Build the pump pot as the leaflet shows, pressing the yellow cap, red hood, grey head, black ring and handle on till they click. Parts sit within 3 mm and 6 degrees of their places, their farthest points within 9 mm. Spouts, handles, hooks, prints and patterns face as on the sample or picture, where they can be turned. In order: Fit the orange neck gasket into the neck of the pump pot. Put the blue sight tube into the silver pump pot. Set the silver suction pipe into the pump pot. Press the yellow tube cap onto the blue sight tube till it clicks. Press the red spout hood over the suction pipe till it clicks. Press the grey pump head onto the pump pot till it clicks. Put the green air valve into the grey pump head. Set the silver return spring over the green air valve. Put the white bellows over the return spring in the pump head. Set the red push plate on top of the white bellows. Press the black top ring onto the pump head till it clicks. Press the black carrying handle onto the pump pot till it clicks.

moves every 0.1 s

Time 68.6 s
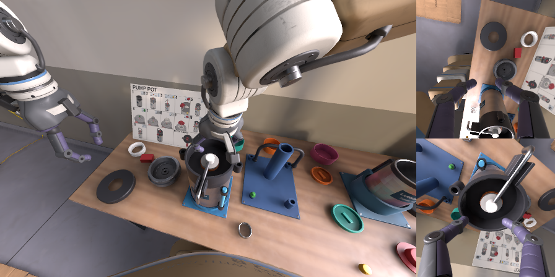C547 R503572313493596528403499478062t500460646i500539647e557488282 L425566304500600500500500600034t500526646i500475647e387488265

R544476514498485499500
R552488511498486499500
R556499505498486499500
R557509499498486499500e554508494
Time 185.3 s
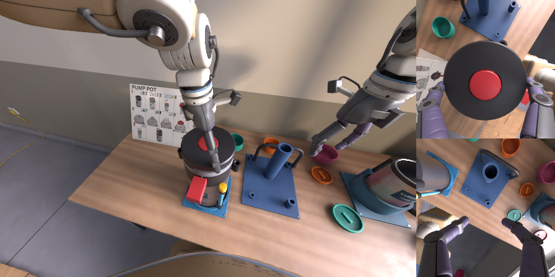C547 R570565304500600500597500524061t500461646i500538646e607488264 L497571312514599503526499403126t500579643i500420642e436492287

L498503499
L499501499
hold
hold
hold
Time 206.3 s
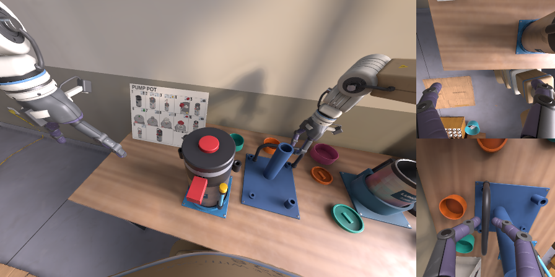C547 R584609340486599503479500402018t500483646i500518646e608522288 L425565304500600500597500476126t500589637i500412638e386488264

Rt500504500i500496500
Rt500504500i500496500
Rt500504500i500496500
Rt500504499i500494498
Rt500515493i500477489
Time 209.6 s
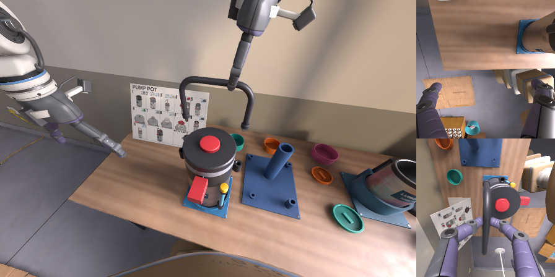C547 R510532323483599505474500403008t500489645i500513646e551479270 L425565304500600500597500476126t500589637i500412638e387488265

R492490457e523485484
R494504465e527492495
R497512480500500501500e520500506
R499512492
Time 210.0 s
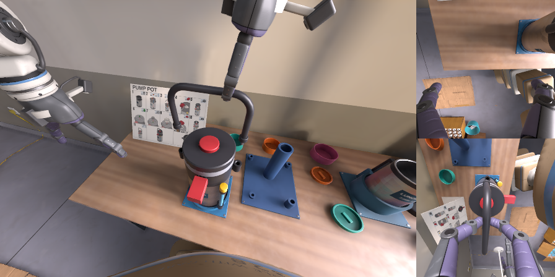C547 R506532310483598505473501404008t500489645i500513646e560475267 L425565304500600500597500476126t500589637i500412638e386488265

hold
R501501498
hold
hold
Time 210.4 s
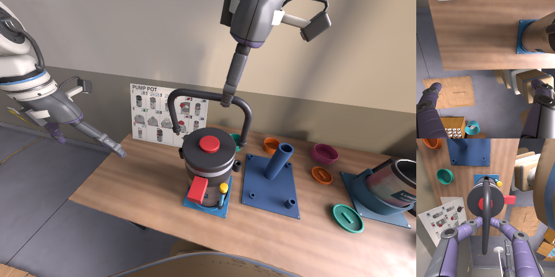C547 R506534309483598505473500404008t500489645i500513646e561475268 L425565304500600500597500476126t500589637i500412638e386488265

hold
R502499499
R503500499
hold
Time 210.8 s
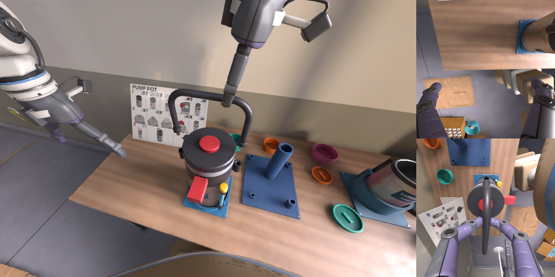C547 R506534310482598505473500404008t500489645i500513646e562475268 L425565304500600500597500476126t500589637i500412638e386488265

hold
hold
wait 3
R503508499499500500500
R504517499498500500500
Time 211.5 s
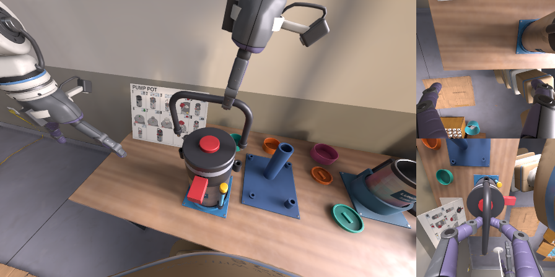C547 R507536310483598504473499404008t500489645i500513646e563476269 L425565304500600500597500476126t500589637i500412638e386488265

R503525499
R502528499
R501524498
R501517498
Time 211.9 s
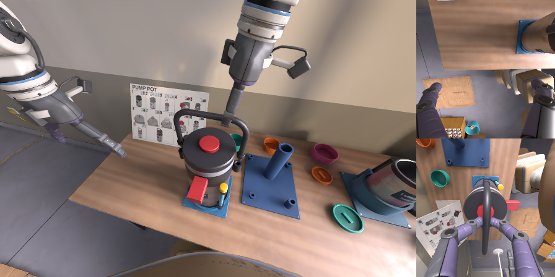C547 R507547310483598503473498404008t500489645i500513646e567480275 L425565304500600500597500476126t500589637i500412638e386488265

R501508498
R501502498
hold
hold
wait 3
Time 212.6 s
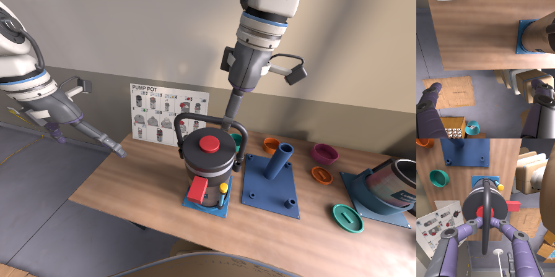C547 R507548310483598503473498404008t500489645i500513646e568481277 L425565304500600500597500476126t500589637i500412638e386488265

R502500499
R502502499499499500500
R502504499499499501500
R501504499
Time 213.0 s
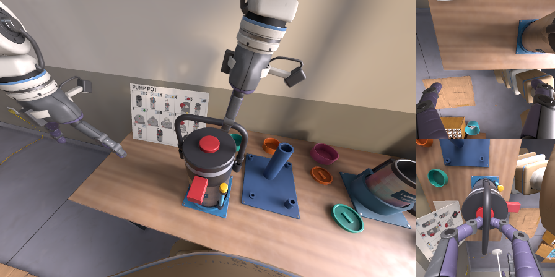C547 R507550310482598502474497404008t500489645i500513646e568482278 L425565304500600500597500476126t500589637i500412638e386488265

R501504499
R501504499
R501504499
R502505499
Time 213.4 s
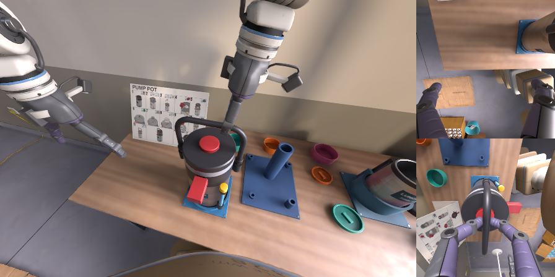C547 R507552310482598502474497404008t500489645i500513646e569483279 L425565304500600500597500476126t500589637i500412638e386488265

R502505498
R501504498
R501503498
hold
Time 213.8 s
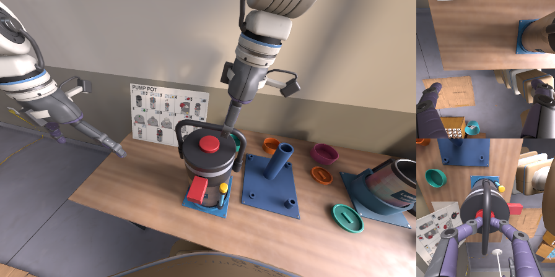C547 R507554310482598502474497404008t500489645i500513646e570484280 L425565304500600500597500476126t500589637i500412638e386488265

hold
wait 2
R501500499
R501502499
R501504499
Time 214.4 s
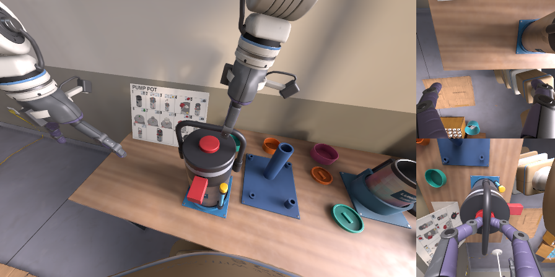C547 R507554310482598502474497404008t500489645i500513646e570485280 L425565304500600500597500476126t500589637i500412638e386488265

R501504499
R501505499
R501506499
R501507499
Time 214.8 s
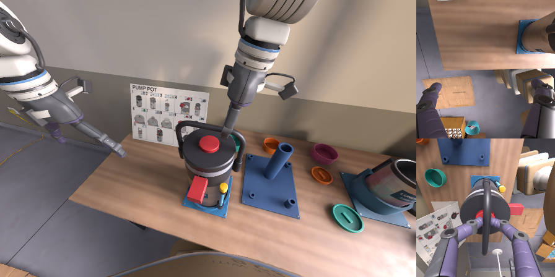C547 R507555310481598503474498404007t500489644i500514645e570485281 L425565304500600500597500476126t500589637i500412638e386488265

hold
R501507498
hold
R501504498
R501502498
R501501498
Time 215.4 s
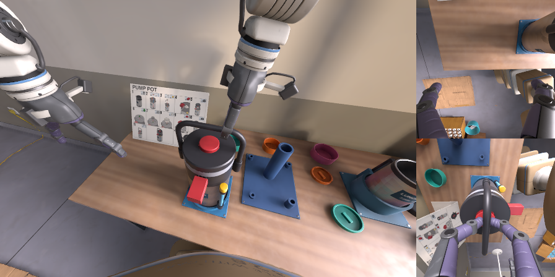C547 R507555310482598502474497404007t500489644i500513645e570485281 L425565304500600500597500476126t500589637i500412638e386488265

R502500498
R502500498
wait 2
R501498498
R501497498
hold
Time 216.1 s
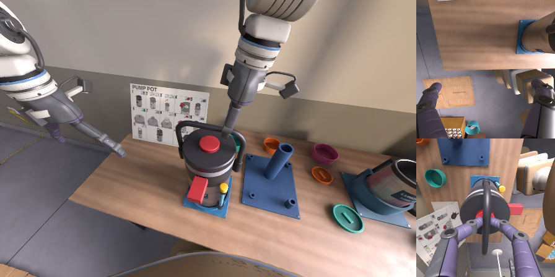C547 R507555310482598502474497404008t500489645i500513646e570485280 L425565304500600500597500476126t500589637i500412638e386488265

R502497498
hold
hold
R501497499
hold
hold
R501499499
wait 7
Rt500526485i500461475
Rt500513494i500479491
Rt500499500i500500501
Rt500498500i500502500
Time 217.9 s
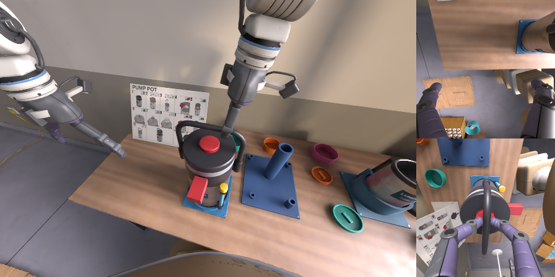C547 R507555310482598502474497404009t500489645i500514646e570485281 L425565304500600500597500476126t500589637i500412638e386488265

Rt500496500i500504500
Ri500503499
hold
Rt500498500
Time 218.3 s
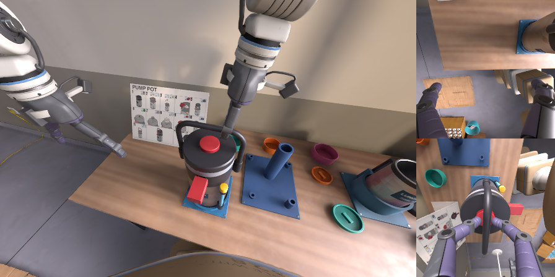C547 R507554310482598502474497404018t500484645i500518646e570485280 L425565304500600500597500476126t500589637i500412638e386488265

Rt500497500i500501500
Rt500496501i500501501
R501497498i500501501
hold
hold
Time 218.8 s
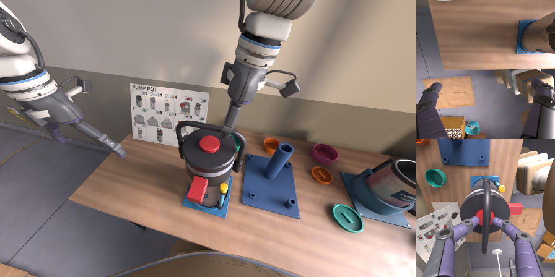C547 R507554310482598502474497404023t500480646i500520647e570484280 L425565304500600500597500476126t500589637i500412638e386488265

hold
R503488499t500493500i500507500
R507478498t500481500i500519500
R517471496500500499500t500478500i500522500
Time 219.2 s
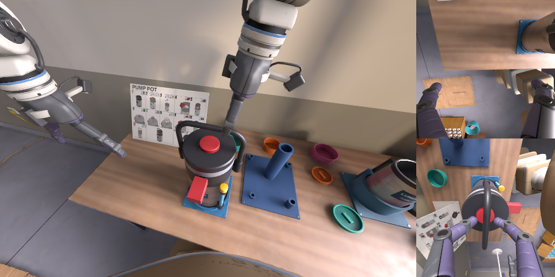C547 R508551310482598502474497404030t500476646i500523647e570483278 L425565304500600500597500476126t500589637i500412638e386488264

R528470495500500498500
R540479495500500497500e517486478
R550490494499500496500e524488478
R555497494499500495500
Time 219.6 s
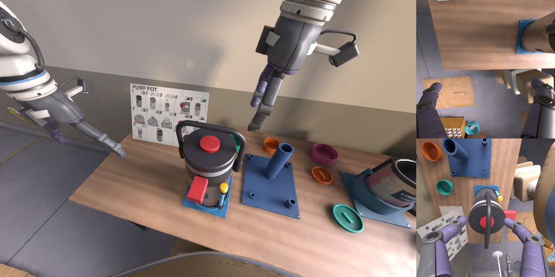C547 R523541308485599502474498403068t500457646i500542647e578477270 L425565304500600500597500476126t500589637i500412638e386488265

R554499493499500495500
R548499493499500495500
R541499494499500495500
R531499496500500496500
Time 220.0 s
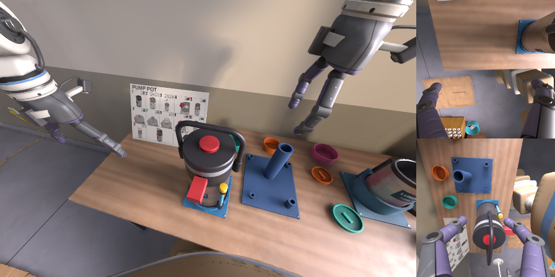C547 R543541306491600501474499404069t500457646i500542647e588476263 L425565304500600500597500476126t500589637i500412638e386488265

R521499497500501497500
R511499498
R504499498500500499500
hold
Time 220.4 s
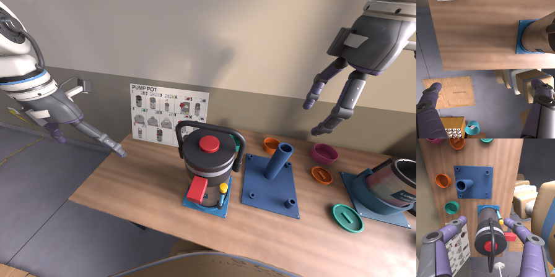C547 R549541306494600501473499404069t500457646i500542647e590476262 L425565304500600500597500476126t500589637i500412638e386488265

R500499499
hold
hold
hold
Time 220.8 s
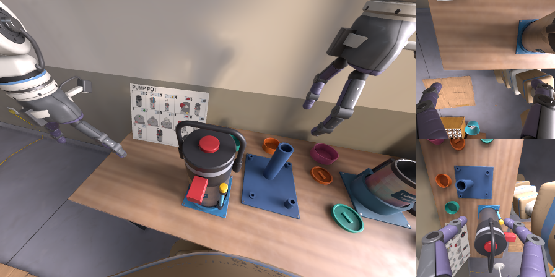C547 R549541306494600501473499404069t500457646i500542647e590476261 L425565304500600500597500476126t500589637i500412638e386488265

hold
hold
hold
hold
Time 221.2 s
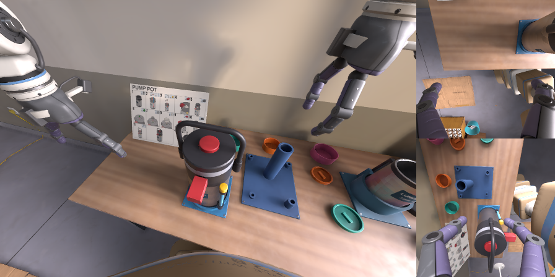C547 R549541306494600501473499404069t500457646i500542647e590476262 L425565304500600500597500476126t500589637i500412638e386488265

done
